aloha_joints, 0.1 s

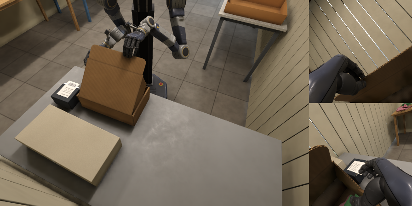R joints 42 -22 -51 129 -63 -63 115, 427 -270 947, 86 -4 -50, -4 -100 0, 60, tips 15 9 124, 21 85 125, 4 85 125, -12 84 121, -27 87 110. L joints 12 37 -64 121 -21 -67 44, 484 -60 1082, 71 -29 -64, -59 25 -77, 0, tips 15 -40 125, 21 -53 124, 3 -53 125, -13 -53 122, -27 -51 109. Torso joints 552. Base. Camera 1189 62 1642, -59 3 -81, 0 100 4
[0.205, 0.643, -1.122, 2.111, -0.361, -1.168, 0.771, 0.00, 0.015, -0.040, 0.125, 0.021, -0.053, 0.124, 0.003, -0.053, 0.125, -0.013, -0.053, 0.122, -0.027, -0.051, 0.109, 0.730, -0.379, -0.895, 2.255, -1.101, -1.105, 2.008, 0.63, 0.015, 0.009, 0.124, 0.021, 0.085, 0.125, 0.004, 0.085, 0.125, -0.012, 0.084, 0.121, -0.027, 0.087, 0.110, 0.552, 0.000, 0.000, 0.000]

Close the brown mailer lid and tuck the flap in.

[0.204, 0.642, -1.121, 2.111, -0.364, -1.170, 0.775, 0.00, 0.016, -0.058, 0.118, 0.020, -0.047, 0.122, 0.004, -0.045, 0.121, -0.012, -0.050, 0.121, -0.027, -0.051, 0.109, 0.664, -0.419, -0.811, 2.296, -1.093, -1.081, 2.000, 0.63, 0.015, 0.009, 0.124, 0.021, 0.084, 0.125, 0.004, 0.085, 0.125, -0.012, 0.084, 0.122, -0.027, 0.087, 0.110, 0.552, 0.000, 0.000, 0.000]
